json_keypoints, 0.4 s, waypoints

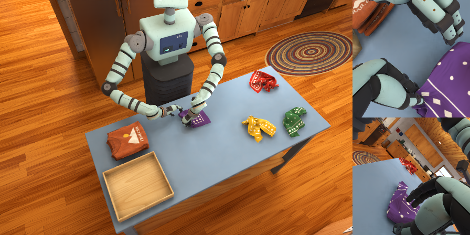R 411 -120 886, -1 45 -89, -1 89 45, 40, tips 12 13 104, 18 65 105, 3 66 106. L 510 -81 873, -1 31 -95, -1 95 31, 0, tips 13 -30 106, 19 -41 105, 3 -37 105. Base. Camera 1184 -519 2098, -50 26 -82, 42 91 3
{"right": {"points": [411.3, -174.3, 993.2, 411.0, -146.6, 872.7, 410.2, -93.2, 899.8], "thumb": [12.2, 13.0, 104.4], "index": [17.5, 65.4, 105.4], "middle": [3.0, 65.6, 105.5]}, "left": {"points": [510.8, -118.3, 987.2, 510.1, -71.7, 876.2, 510.3, -90.7, 870.0], "thumb": [13.2, -30.5, 105.8], "index": [18.7, -41.1, 105.2], "middle": [2.5, -36.9, 104.8]}, "base": [0.0, 0.0, 0.000]}

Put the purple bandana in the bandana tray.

{"right": {"points": [411.9, -188.8, 978.0, 411.1, -146.6, 861.7, 410.4, -96.8, 895.3], "thumb": [12.3, 12.8, 104.4], "index": [17.5, 65.3, 105.7], "middle": [3.1, 65.7, 105.5]}, "left": {"points": [511.6, -130.9, 992.0, 510.0, -70.3, 888.0, 510.2, -88.3, 879.4], "thumb": [14.8, -54.7, 95.9], "index": [16.4, -27.9, 99.4], "middle": [3.8, -31.7, 101.7]}, "base": [0.0, -0.1, 0.000]}
